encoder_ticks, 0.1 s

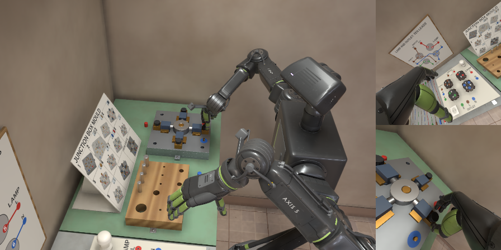R joints 101 75 -119 130 -126 100 -45, 350 -397 94, -1 0 -100, 21 -98 -1, 34, tips 15 22 124, 24 72 125, 6 72 126, -10 40 66, -21 39 60. L joints 13 113 30 103 112 -89 24, 352 389 471, 0 0 -100, -100 0 0, 96, tips 15 12 123, 21 -106 124, 4 -106 125, -13 -107 122, -28 -104 102. Torso joints 426. Base. Camera 349 936 1173, 5 -77 -63, -100 -9 3
3195,2896,694,3526,619,3191,1539,34,15,22,124,24,72,125,6,72,126,-10,40,66,-21,39,60,2192,3339,2389,3224,3318,1040,2321,96,15,12,123,21,-106,124,4,-106,125,-13,-107,122,-28,-104,102,426,0,0,2048

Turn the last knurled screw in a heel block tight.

3201,2997,680,3589,485,3075,1299,35,15,22,124,24,72,125,6,72,126,-10,40,66,-21,39,59,2191,3339,2389,3224,3317,1040,2321,96,15,12,123,21,-106,124,4,-106,125,-13,-107,122,-28,-104,102,426,0,0,2048
